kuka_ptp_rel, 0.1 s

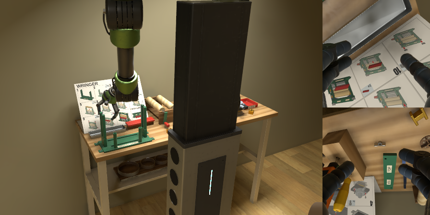R joints 15 -14 112 -45 -77 -88, 423 -400 181, 31 -16 -94, 15 98 -12, 60, tips 0 -39 145, 12 38 146, -12 38 146. L joints -19 20 62 -55 -69 -94, 632 153 117, 16 18 -97, 59 77 25, 67, tips 0 42 145, 12 -41 146, -12 -41 146. Torso joints 820. Base. Camera -883 571 840, 82 -42 -40, -45 -89 1

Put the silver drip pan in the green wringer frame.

R: GRIP(60.1)
L: PTP_REL {A1 0.48, A2 -1.05, A3 1.19, A4 2.66, A5 4.68, A6 -7.63}
L: GRIP(66.7)
